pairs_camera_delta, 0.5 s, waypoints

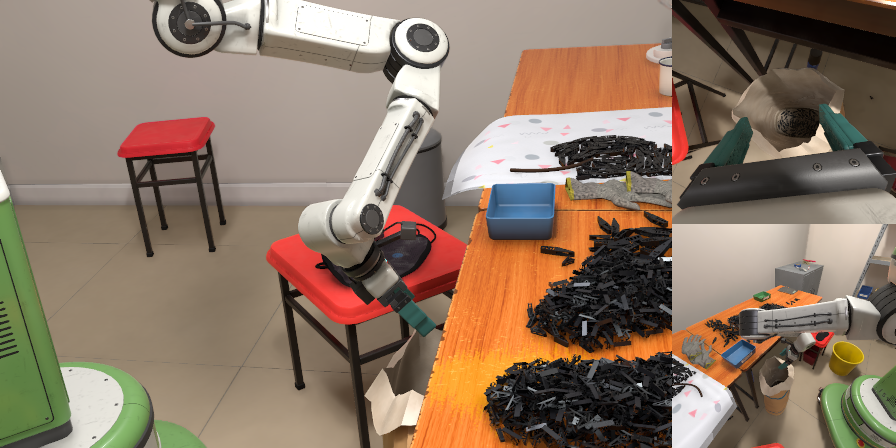R 130 145 1459, 63 63 45, 25 38 -89, 94. Camera 1370, -11 -90 -41

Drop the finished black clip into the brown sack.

done
